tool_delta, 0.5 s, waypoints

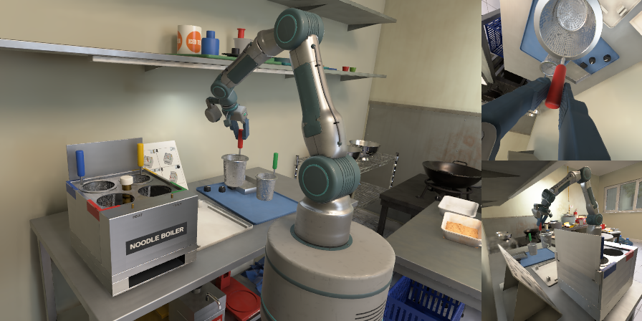R 10 262 1326, 29 82 50, -86 0 50, 21. Base. Camera 602, 2 27 96, 100 -6 0

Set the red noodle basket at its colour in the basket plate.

R594503373445502420479 B500500500
